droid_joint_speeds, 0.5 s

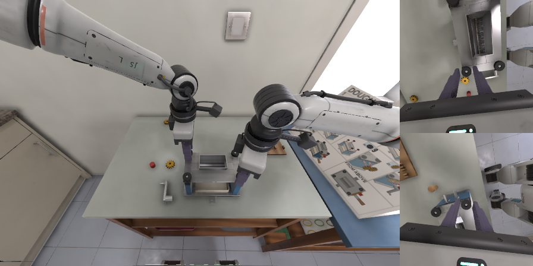R joints 83 40 -80 125 89 -97 -161, 346 -130 132, 0 0 -100, -91 41 0, 37. L joints 126 7 -133 97 -51 55 152, 438 40 133, 1 -1 -100, -100 3 -1, 37. Torso joints 356. Base. Head 0 46. Camera 151 0 526, 70 0 -72, 0 -100 0

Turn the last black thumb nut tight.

[0.00, 0.00, 0.00, -0.01, 0.00, 0.00, 0.06, 1.00, -0.01, 0.01, 0.01, 0.00, -0.02, 0.01, -0.06, 1.00, 0.000, 0.000, 0.000, 0.000, 0.00, 0.00]
